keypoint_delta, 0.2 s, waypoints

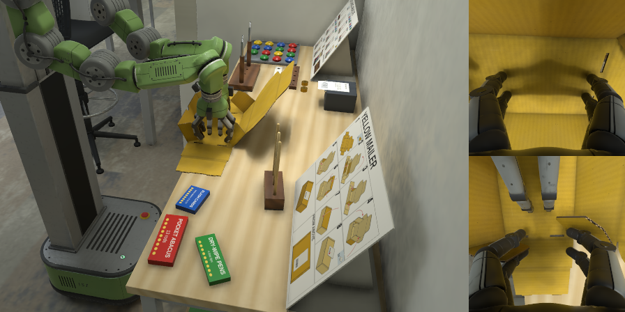R -51 685 1091, 4 98 20, 98 0 -18, 64, tips 18 -41 147, 18 39 147, -18 41 147, -18 -41 147. L -41 718 1225, 1 100 0, 17 0 99, 126, tips 18 71 146, 18 -72 146, -18 -70 147, -18 71 147. Base. Camera 1583, 1 58 82, 100 -2 0

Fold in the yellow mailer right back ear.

R502502499495499502504500500t500500500i500500500m500500500r500500500 L499517501495501487500501515t499490503i500510503m500501501r500497501 B500500500
